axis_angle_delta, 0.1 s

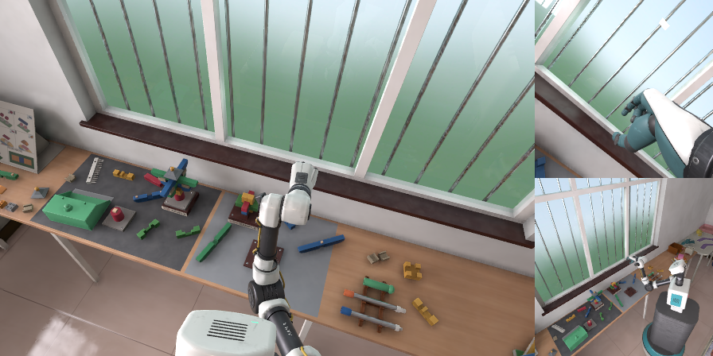R 626 -209 403, 54 -20 -82, 81 -14 57, 23, tips 15 21 124, 15 73 126, 6 44 74, -10 40 66, -21 39 59. Base. Camera -57 -43 1228, 64 -6 -77, -4 -100 4

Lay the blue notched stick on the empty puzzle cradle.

position: 0.1 0.0 -0.4; rotation: 0.19 0.58 -0.79 0.6; gripper: 2.2; thumb: 0.0 0.0 0.1; index: -0.1 0.0 0.0; middle: 0.0 0.0 0.0; ring: 0.0 0.0 -0.1; little: 0.0 0.0 0.0
base: 0.0 0.0 0.0
